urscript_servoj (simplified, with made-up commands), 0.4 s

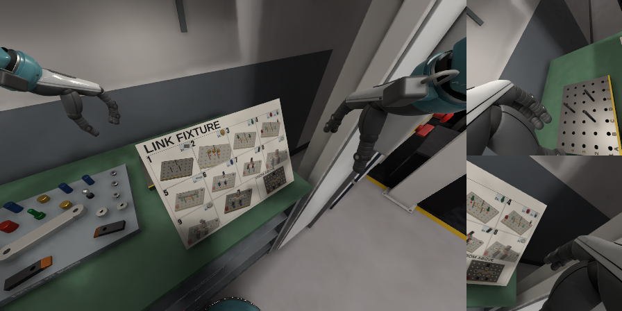R joints 115 58 -69 135 84 -100 75, 405 -208 278, 0 0 -100, 100 0 0, 96, tips 15 -12 123, 21 106 124, 4 106 125. L joints 108 74 -73 111 88 -79 22, 488 337 261, 0 0 -100, -96 28 0, 40, tips 15 -19 124, 21 -74 126, 4 -75 125. Torso joints 277. Base. Camera 162 2 476, 72 2 -69, 3 -100 0
right: servoj([2.0020, 1.0054, -1.2009, 2.3525, 1.4723, -1.7453, 1.3032])
right: rq_move(0)
right: set_thumb([0.015, -0.012, 0.123])
right: set_index([0.021, 0.106, 0.124])
right: set_middle([0.004, 0.106, 0.125])
left: servoj([1.8827, 1.2952, -1.2734, 1.9431, 1.5430, -1.3716, 0.3878])
left: rq_move(148)
left: set_thumb([0.015, -0.019, 0.124])
left: set_index([0.021, -0.074, 0.126])
left: set_middle([0.004, -0.075, 0.125])
set_torso([0.277])
set_base([0.000, 0.000, 0.0000])

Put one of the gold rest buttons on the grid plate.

left: servoj([1.7542, 1.4307, -1.2702, 1.7111, 1.7212, -1.2593, -0.1514])
left: rq_move(221)
left: set_thumb([0.016, -0.032, 0.122])
left: set_index([0.021, -0.065, 0.124])
left: set_middle([0.004, -0.068, 0.124])
set_base([0.000, 0.000, 0.0001])
